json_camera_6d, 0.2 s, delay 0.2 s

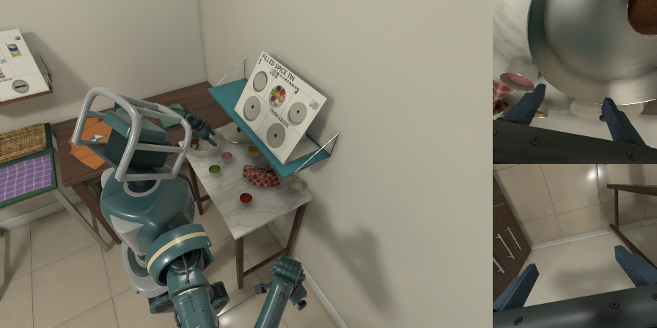R 135 396 830, 13 60 79, -51 -64 57, 110. L -185 -142 1475, 51 48 71, -19 -74 64, 82. Base. Camera 1084, 1 -67 -74
{"right": {"position": [0.135, 0.396, 0.830], "rotation": [-0.850, 0.479, -0.217, -0.509, -0.643, 0.572], "gripper": 0.110}, "left": {"position": [-0.185, -0.142, 1.475], "rotation": [-0.838, 0.465, 0.285, -0.192, -0.741, 0.643], "gripper": 0.082}, "base": [0.000, 0.000, 0.000]}

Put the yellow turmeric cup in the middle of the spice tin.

{"right": {"position": [0.135, 0.396, 0.830], "rotation": [-0.850, 0.479, -0.217, -0.509, -0.643, 0.572], "gripper": 0.110}, "left": {"position": [-0.079, -0.118, 1.468], "rotation": [-0.756, 0.602, 0.257, -0.355, -0.707, 0.612], "gripper": 0.082}, "base": [0.000, 0.000, 0.000]}
